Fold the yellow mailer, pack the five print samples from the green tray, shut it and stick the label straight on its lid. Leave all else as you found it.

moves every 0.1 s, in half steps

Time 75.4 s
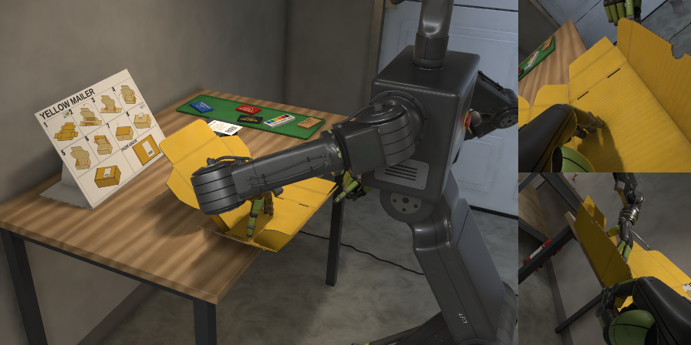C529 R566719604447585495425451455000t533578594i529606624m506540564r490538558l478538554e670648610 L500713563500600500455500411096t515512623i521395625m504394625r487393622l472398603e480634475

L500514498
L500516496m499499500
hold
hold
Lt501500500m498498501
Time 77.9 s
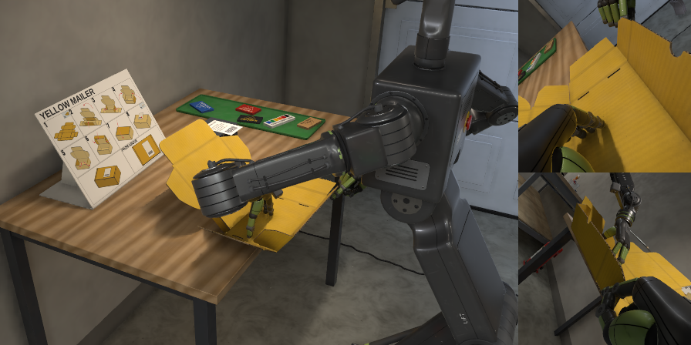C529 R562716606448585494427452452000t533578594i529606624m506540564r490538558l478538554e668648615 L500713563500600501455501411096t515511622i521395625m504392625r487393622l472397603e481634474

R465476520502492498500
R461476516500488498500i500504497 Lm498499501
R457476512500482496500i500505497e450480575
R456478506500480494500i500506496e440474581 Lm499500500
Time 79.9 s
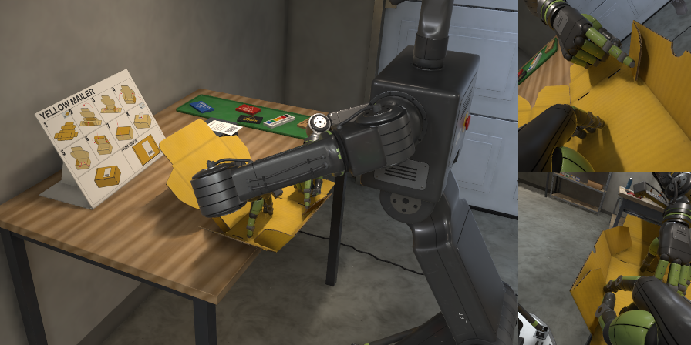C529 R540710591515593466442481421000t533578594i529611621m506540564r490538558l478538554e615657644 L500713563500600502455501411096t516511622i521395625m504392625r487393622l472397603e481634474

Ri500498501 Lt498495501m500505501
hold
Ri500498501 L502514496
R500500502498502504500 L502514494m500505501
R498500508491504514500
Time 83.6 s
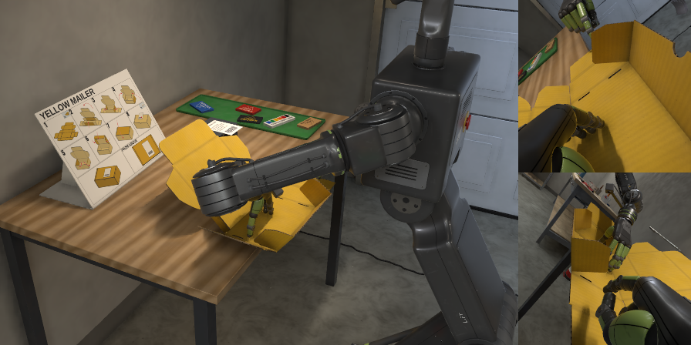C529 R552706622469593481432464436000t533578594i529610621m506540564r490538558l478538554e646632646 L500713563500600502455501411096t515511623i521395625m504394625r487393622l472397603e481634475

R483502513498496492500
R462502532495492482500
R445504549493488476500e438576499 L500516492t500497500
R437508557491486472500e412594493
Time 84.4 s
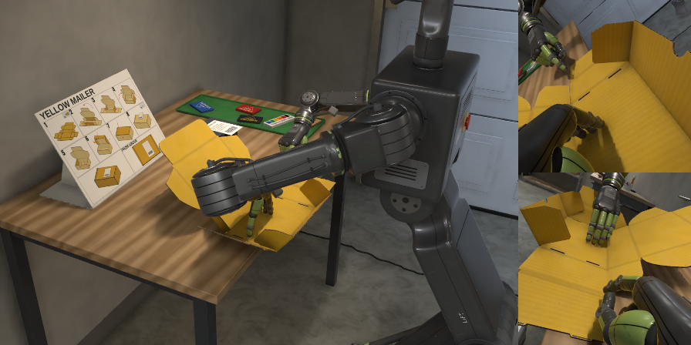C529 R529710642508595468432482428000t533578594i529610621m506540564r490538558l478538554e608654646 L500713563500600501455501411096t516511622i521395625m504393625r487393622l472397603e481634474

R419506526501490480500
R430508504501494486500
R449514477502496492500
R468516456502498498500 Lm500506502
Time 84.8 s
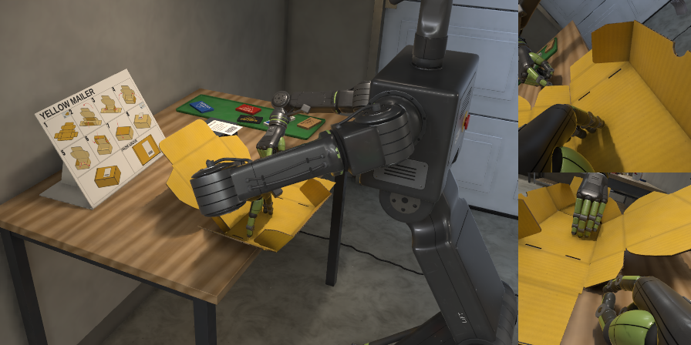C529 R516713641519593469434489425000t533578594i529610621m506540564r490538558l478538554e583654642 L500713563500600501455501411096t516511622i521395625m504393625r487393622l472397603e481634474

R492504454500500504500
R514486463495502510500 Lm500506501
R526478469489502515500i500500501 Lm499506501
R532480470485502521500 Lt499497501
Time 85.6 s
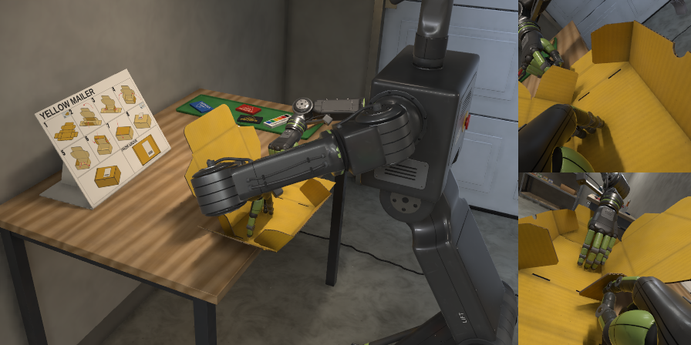C529 R521707624493592463438467429000t533578594i528608622m506540564r490538558l478538554e606660642 L500713564500600501455501411096t515511622i521395625m504394625r487393622l472397603e481634475

R495484446511508527500i502503499
R489490449515510529500
R486496455515514529500
R484502461515518527500i501503499
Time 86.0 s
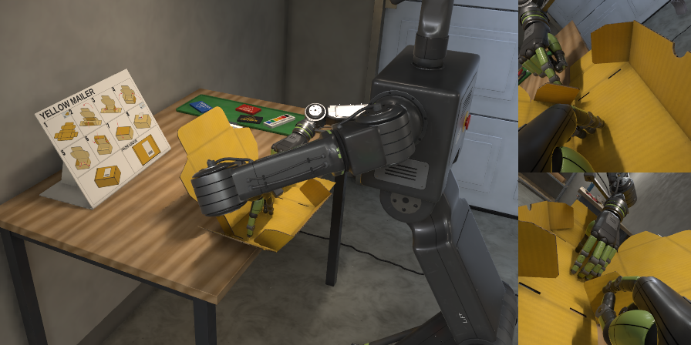C529 R518705614470592475439461431000t533578594i529609622m506540564r490538558l478538554e617662639 L500713563500600501455501411096t515511622i521395625m504394625r487393622l472397603e481634475

R484508467513520527500 L500516492m500505502
R486510469511522525500i500502499
R489514473507526522500
R491516476503530520500
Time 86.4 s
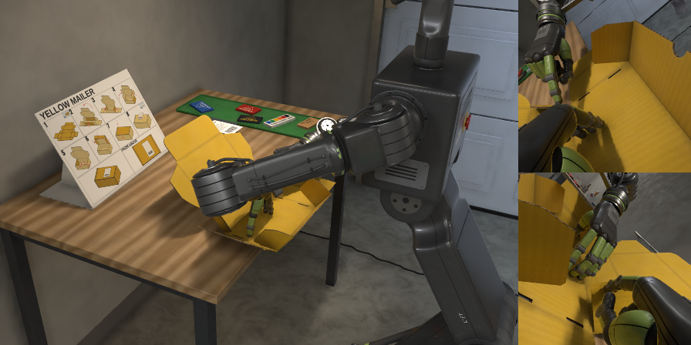C529 R514708609451586488434455440000t533578594i530611621m506540564r490538558l478538554e624666634 L500713563500600501455501411096t515511623i521395625m504394625r487393622l472397603e481634475

R493518478503532516500
R495516480501532510500i499500500
R495512480500530506500
R495508484500528502500i499499501
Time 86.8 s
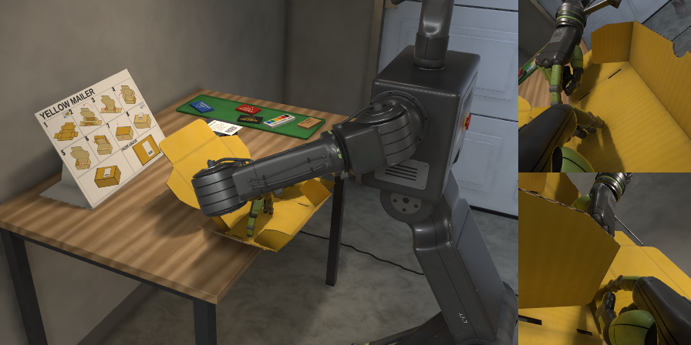C529 R512711605444583501426450456000t533578594i529611621m506540564r490538558l478538554e630672625 L500713563500600501455501411096t515511623i521395625m504394625r487393622l472397603e481634475

R496506492500518500500i500499501 Lm500505502
R500502498502508500500i500499501
Ri500499500
Ri500500499
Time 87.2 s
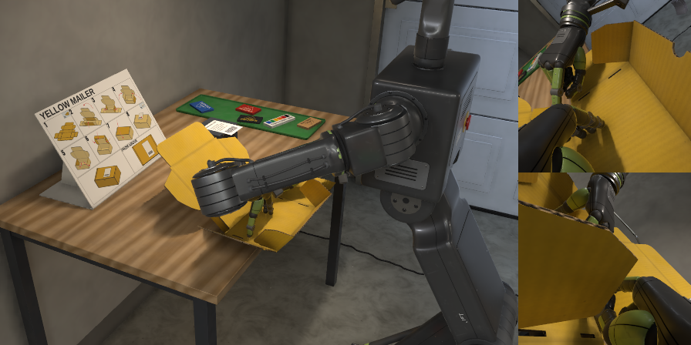C529 R512712604444582504423450460000t533578594i529611621m506540564r490538558l478538554e632676616 L500713563500600502455501411096t515511623i521395625m504393626r487393622l472397603e481634475

hold
Ri500499500 Lm500506501
Ri500498501
R500502502
Ri500498501
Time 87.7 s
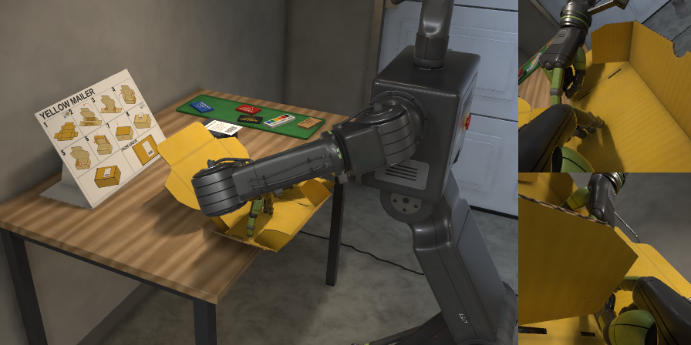C529 R512712605444583505423450460000t533578594i529610621m506540564r490538558l478538554e632676616 L500713563500600501455501411096t515511623i521395625m504393625r487393622l472397603e481634475

hold
Lt500497501
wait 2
R500492502500486500500
R501488510500472500500
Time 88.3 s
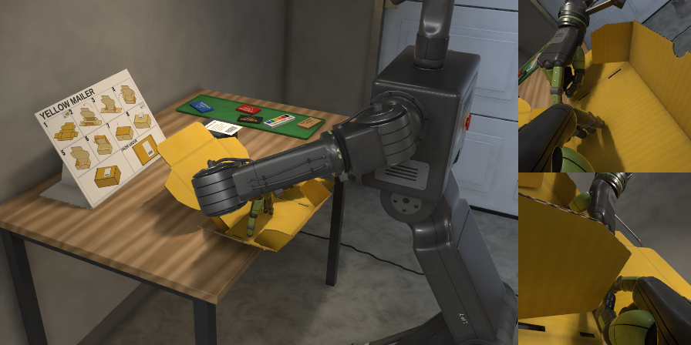C529 R512711605443582500427450454000t533578594i529609622m506540564r490538558l478538554e631674621 L500713563500600501455501411096t515511623i521395625m504393625r487393622l472397603e481634475

R505488524500468494500e468426606
R507486528501468488500e473456559
R507480520497466486500
R509478519495468482500 Lm500505502
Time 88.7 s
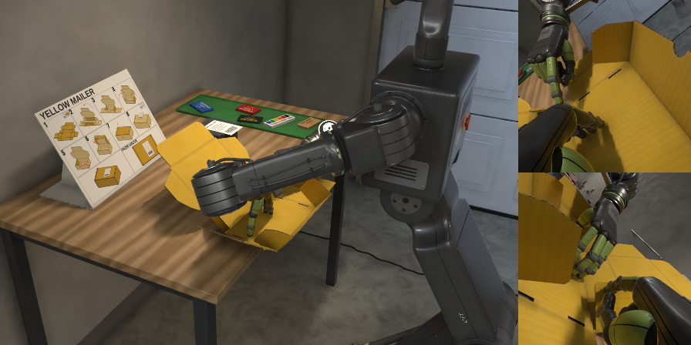C529 R514708610453587487435455438000t533578594i529609622m506540564r490538558l478538554e625663637 L500713564500600501455501411096t515511623i521395625m504394625r487393622l472397603e481634475

R511482523493472478500i500501500 Lt500497500
R513486527491476476500
R514490531487478473500
R518492535485482471500 Lt500496501
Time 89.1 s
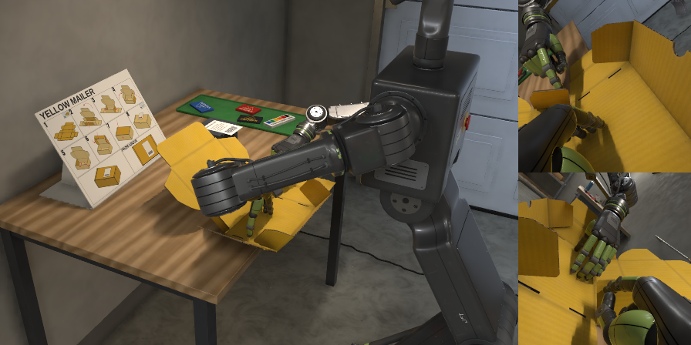C529 R518706616473592472440462430000t533578594i529610622m506540564r490538558l478538554e617659642 L500713563500600501455501411096t516511622i521395625m504393625r487393622l472397603e481634475

R524492541487490471500
R532490544491500474500
R542482534499516484500
R549472521510528493500 Lt499496501
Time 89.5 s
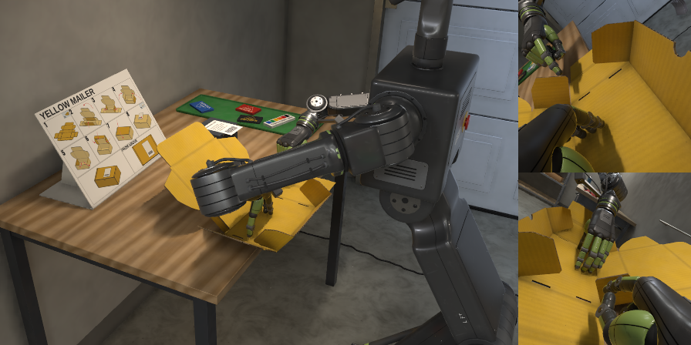C529 R525703623486594468433467434000t533578594i529610622m506540564r490538558l478538554e618654645 L500713564500600501455501411096t516511622i521395625m505394625r487393622l472397603e481634475

R552464511516532497500 Lm499505502
R550462509516534499500
R544458506516532497500
R530452498516524495500
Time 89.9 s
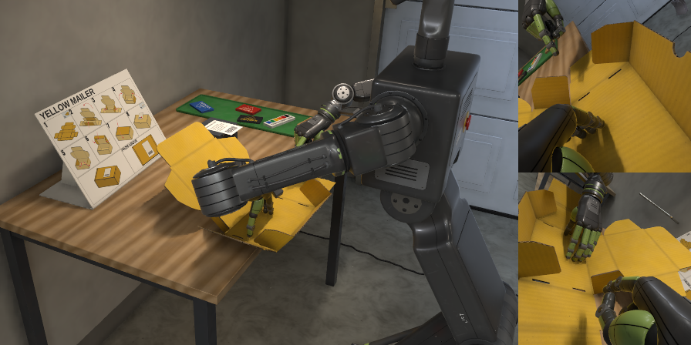C529 R537694626483598486416478450000t533578594i529610622m506540564r490538558l478538554e635636650 L500713563500600502455501411096t515511623i521395625m504394626r487393622l472397603e481634474

R493452484510500495500
R453456472504478492500
R436460469503468490500 L500516492m500505501
R434462468503464490500
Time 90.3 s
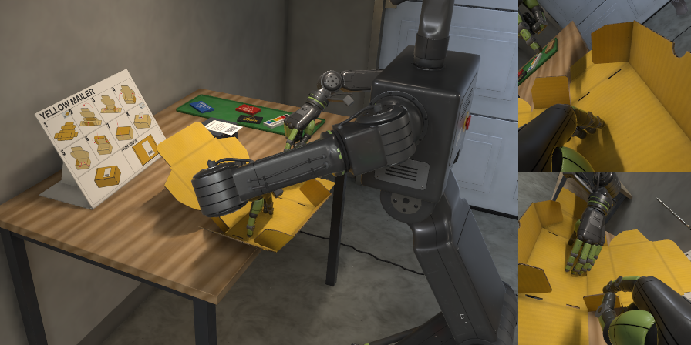C529 R528685621491599488424485437000t533578594i529610622m506540564r490538558l478538554e626640651 L500713563500600502455501411096t515511623i521395625m504394625r487393622l472397603e481634474

R434464468502464492500
R436464467502464492500 Lt500496501
R436464467500464492500
R438464467500464492500
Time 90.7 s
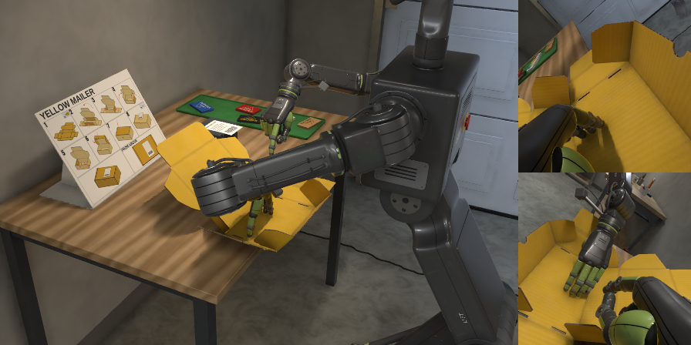C529 R515678615499599487440489420000t533578594i529610622m506540564r490538558l478538554e600649649 L500713563500600501455501411096t515511623i521395625m504394625r487393622l472397603e481634475

R446470469502470492500
R457476476502476494500
R477484487500486496500
hold
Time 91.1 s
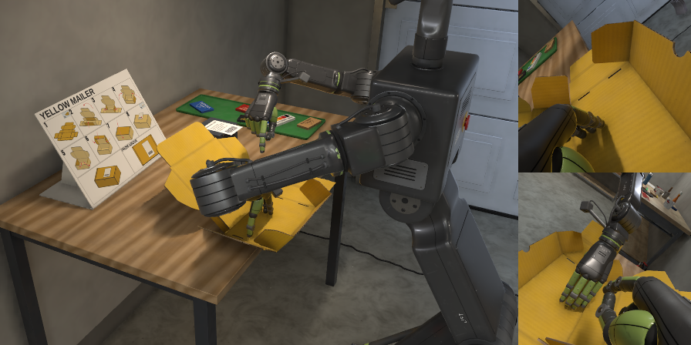C529 R506673610506599488456492411000t533578594i529610622m506540564r490538558l478538554e582647646 L500713563500600501455501411096t516510623i521395625m504393625r487393622l472397603e481634475

hold
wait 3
Lm499506502
Rt500492510i499499501m500499506r500499502
Rt496466527i496498502m500501526r500496513l501497506
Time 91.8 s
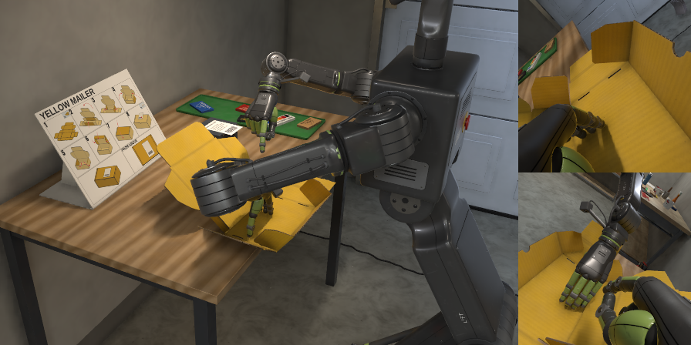C529 R506673610506599488456492411000t533577596i529610622m506539565r490538559l478538554e582647646 L500713563500600501455501411096t515510623i521395625m504393625r487393622l472397603e481634475

Rt490438531i494497502m499530554r498512549l501499530
Rt485428520i494496502m498554553r497547561l497524551
Rt486444504i496497501m499562532r497566546l492563542 Lm500506501
Rt491466496m500541508r499552515l493566517
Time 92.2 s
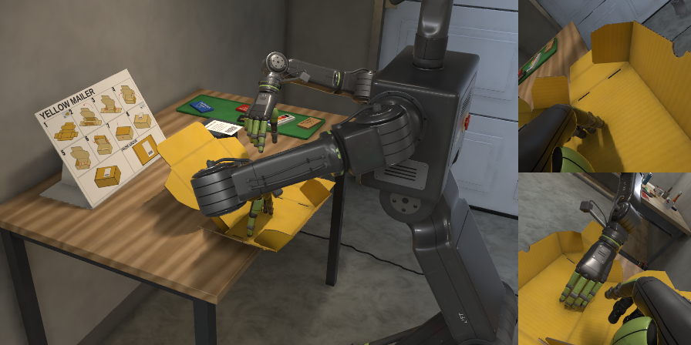C529 R506673610506599488456492411078t519504627i522606624m504587626r487576623l475560607e582647646 L500713563500600501455501411096t515510623i521395625m504393625r487393622l472397603e481634475

Rt496484496m500519500r501524500l498539498
Rm500507499r500513498l500515494
Rl500506497
Lm500507502
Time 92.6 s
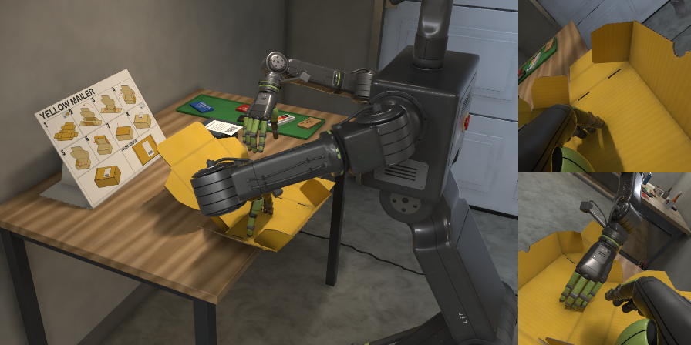C529 R506673610506599488456492411096t515488623i521605625m504606625r488605622l472603603e582647646 L500713563500600501455501411096t515510623i521395625m504393625r487393622l472397603e481634475

Rr500502499
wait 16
Lm499508502
hold
hold
hold
hold
R502508500500498502500t500504501i500498501m500497500r500497500l500498501
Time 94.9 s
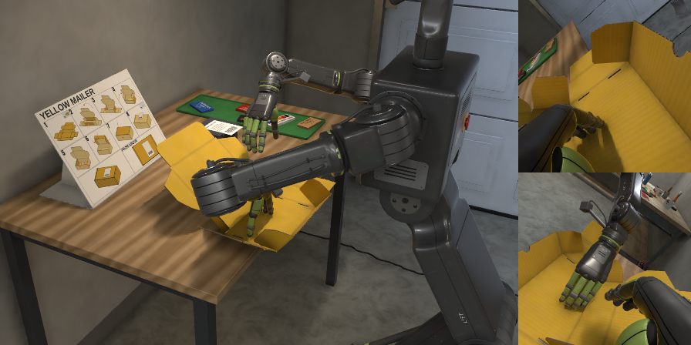C529 R506673610506599488456492411096t515488623i521605625m504606625r487607621l472604602e582647646 L500713563500600501455501411096t515511623i521395625m504393625r487393622l472397603e481634475

R502518500498498502500t500517501i500488501m500488500r500487500l501491505
R502520500498498502500m500488500l501490505
R502520500496496502500t500513500i500489499m500488500r500488500l500490504
R500520500t500512500i500490499m500488500r500488500l500490503
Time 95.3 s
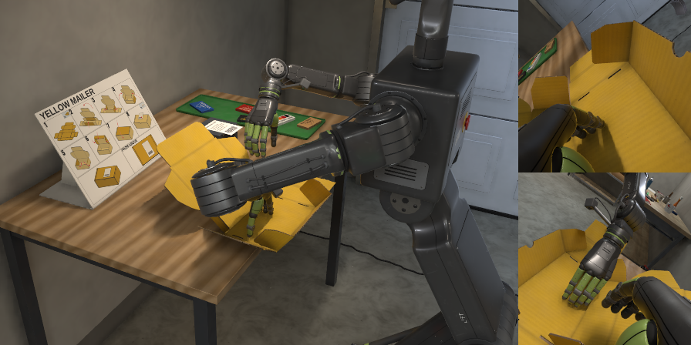C529 R507678611505599486458489410071t515506624i521590625m504592625r488592621l472591608e583649645 L500713563500600501455501411096t515511623i521395625m504393625r487393622l472397603e481634475

R500520500498498502500t500507500i500489500m500488500r500488500l500492501
R502520500498498502500t500506500i500494500m500494500r500495500l500494500
R502520500498498502500i500496500m500495500r500496500l500496500
R502522498498498502500t500503500m499500500l500498500
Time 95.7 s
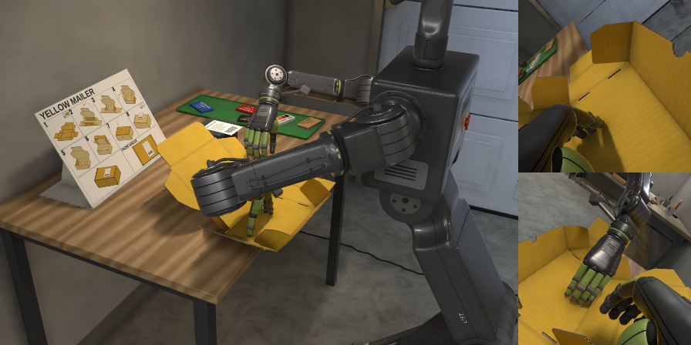C529 R507683611504599485459487409054t515513624i521582625m504582625r488583621l472583609e584651644 L500713563500600501455501411096t515511623i521395625m504394625r487393622l472397603e481634475

R502526496t500510499i500495500m500498500 Lm500508502
R502528496t500502500i500498500e502504498
R500528496t500498500i500500501m500498500
R500526494i500502500
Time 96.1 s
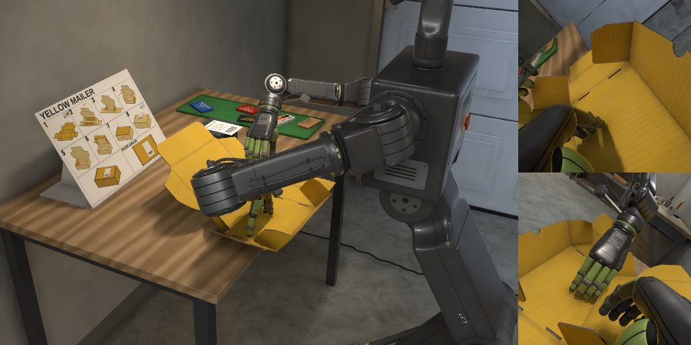C529 R507689610504599484460487409049t515516624i521579625m504581625r488581621l472583609e585653643 L500713563500600501455501411096t515511623i521395625m504394625r487393622l472397603e481634475

R502528492i500501500
R502528494
R502526494 Lm500508501
R502514496
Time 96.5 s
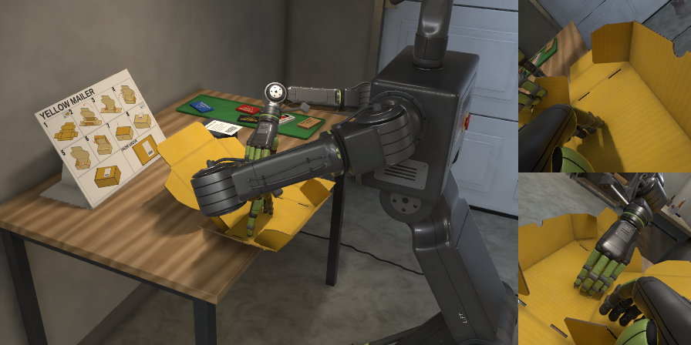C529 R507696609504599484460487409052t515514624i521580625m504581625r488581621l472583609e586655642 L500713563500600501455501411096t515511623i521395625m504394625r487393622l472397603e481634475

hold
hold
R500498498
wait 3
R500496496 Lm500508502
Lt499496501
hold
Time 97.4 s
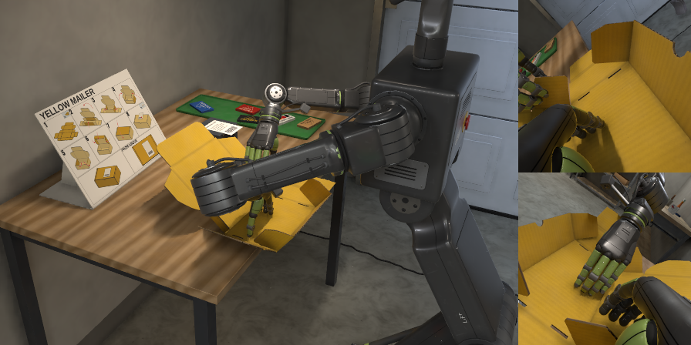C529 R507696609504599484460487409052t515514624i521580625m504581625r488581621l472583609e586656642 L500713563500600501455501411096t515511623i521395625m504394625r487393622l472397603e481634475

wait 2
Rt500503500i500496500m500496500r500496500l500496500
Rt500505500i500495500m500495500r500495500l500494500
Ri500495500m500495500r500495500l500494500 Lt499497500
Rt500504500i500495500m500495500r500495500l500494500
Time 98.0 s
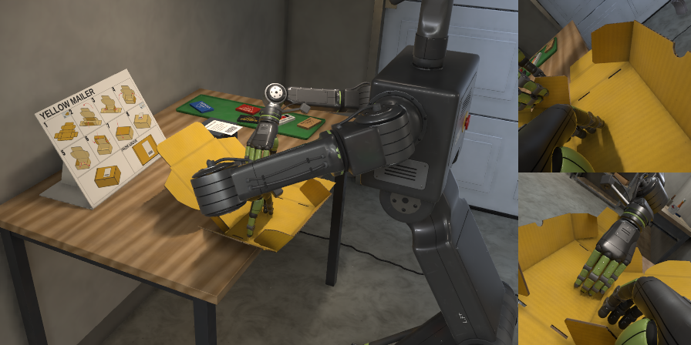C529 R507696609504599484460487409042t515518624i521575625m504575625r488576622l472577609e586656642 L500713563500600501455501411096t515511623i521395625m504394625r487393622l472397603e481634475

Rt500503500i500495500m500495500r500495500l500494500
Rt500503500i500495500m500495500r500495500l500494500 Lm500508502
Rt500503500i500495500m500495500r500495500l500495500
Rt500504500i500495500m500495500r500495500l500495500
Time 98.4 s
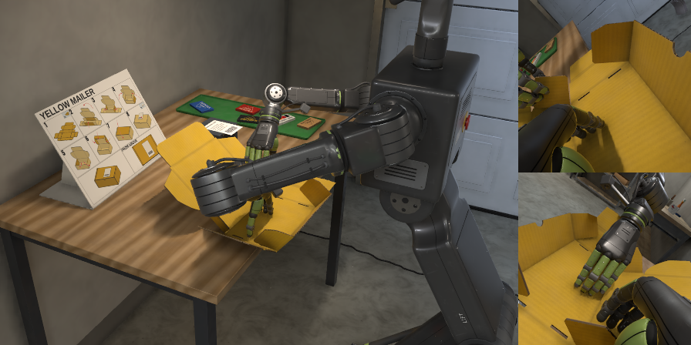C529 R507696609504599484460487409032t515522624i521569625m504569625r488570622l472569609e586656642 L500713563500600501455501411096t515511622i521395625m504393625r487393622l472397603e481634475

Ri500495500m500495500r500495500l500495500
Rt500504500i500495500m500495500r500495500l500495500
Rt500504500i500495500m500495500r500495500l500495500
Rt500504500i500495500m500495500r500495500l500495500
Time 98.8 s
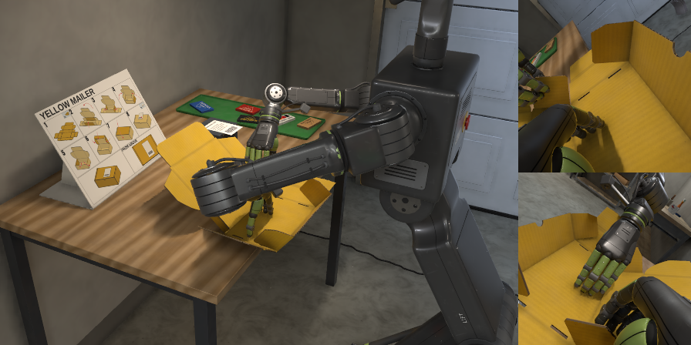C529 R507696609504599484460487409022t515526624i521563626m504563625r488564622l472563609e586656642 L500713563500600501455501411096t515511622i521395625m504393625r487393622l472397603e481634475

Rt500504500i500495500m500495500r500495500l501495500
Rt500504500i500494500m500495500r500495500l501495500
Rt500504500i500494500m500495500r500495500l500495500
Rt499505500i500494500m500495500r500495500l500495500
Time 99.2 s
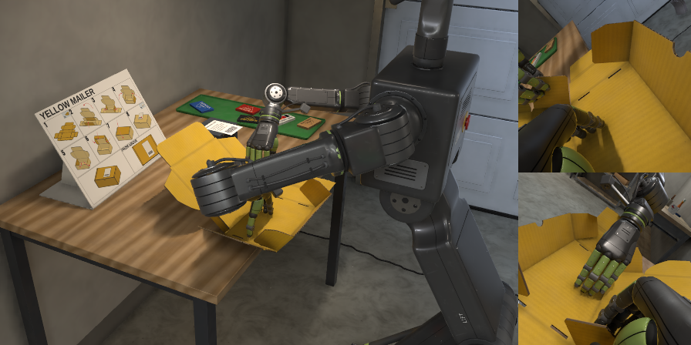C529 R507696609504599484460487409010t516531624i521556626m504557625r488557622l472557609e586656642 L500713563500600501455501411096t515511622i521395625m504393625r487393622l472397603e481634475

Rt499505500i500494500m500495500r500495500l500495500 Lt500497501
Rt500505500m500495500r500495500l500497500
Rt500505500m500496500r500496500 Lm500509503
Rt500505500 Lm500509502
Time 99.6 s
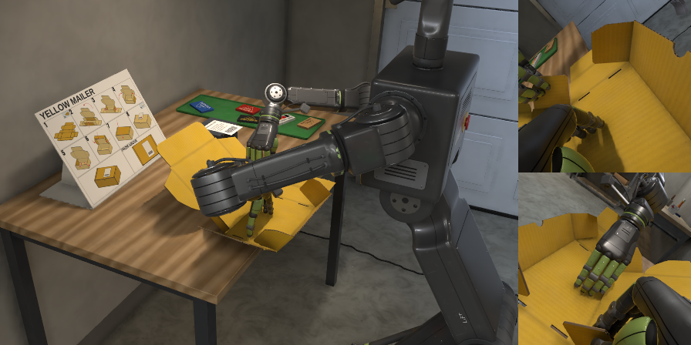C529 R507696609504599484460487409001t515536625i521552626m504552626r488552622l472553609e586656642 L500713564500600502455501411096t515511622i521395625m504394626r487393622l472397603e481634475

Rt501510497i499492497m500497498r500495500l500496500
Rt503523490i499484493m501494496
Rt505534481i498478489m501490494r501494497 Lt499497501
Rt505535481r501493496
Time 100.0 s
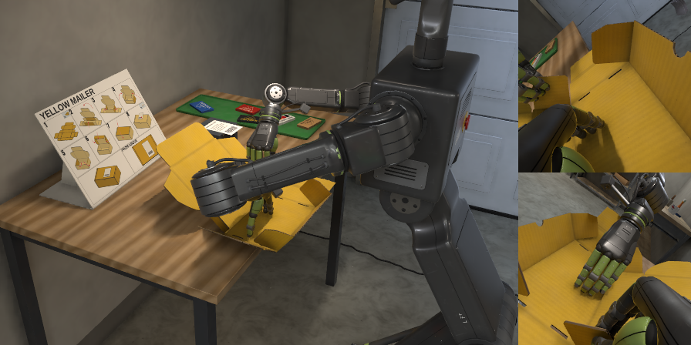C529 R507696609504599484460487409000t515538624i520550625m504550625r487550622l472549609e586656642 L500713564500600502455502411096t515511623i521395625m504394626r487393622l472397603e481634475

Ri499478489m501490495 Lm499508502
Ri498478489m501490495r501494497
R502498500500500500500
Rr502494497 Lt500496500m500508501
Lt500497500
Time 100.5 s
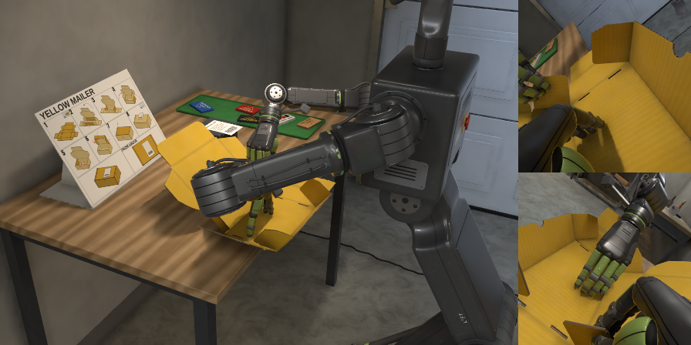C529 R507696609503599484460487409000t515538624i521550625m505550625r487550622l472549609e586656642 L500713563500600502455501411096t515511623i521395625m504394626r487393622l472397603e481634475

Lt500496501m500508501
L502492498498500500500
L502476494496500500500
R500498500500500500500 L502456492496500502500t500500501m500501501
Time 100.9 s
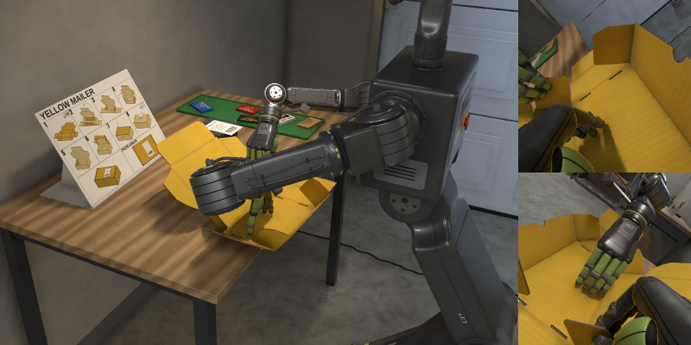C529 R507696609504599484460487409000t516538624i521550626m505550625r488549621l472549609e586656642 L500711563500600500455500411094t515507623i521395625m504401626r487393622l472397603e480633474

R502498498 L505430490t500503500m500494499
L503414486498498500500t500504500m500493499
L497414474500492498500t500503499
L492424456504486498500
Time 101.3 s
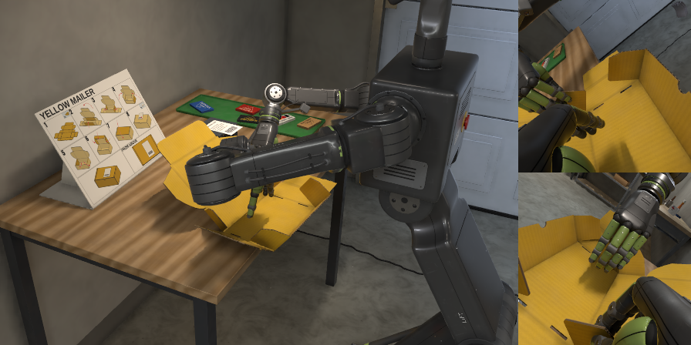C529 R507696609504599484460487409000t516538624i521550626m505550625r488549621l472549609e586656642 L500694560500600500458499409096t515512623i521395625m504395626r487393622l472397603e479624468

L487440435506480496500e519466413
L484452423508476496500e532472396
L482460417510474497500e546480390
L482464417512472497500e558482389
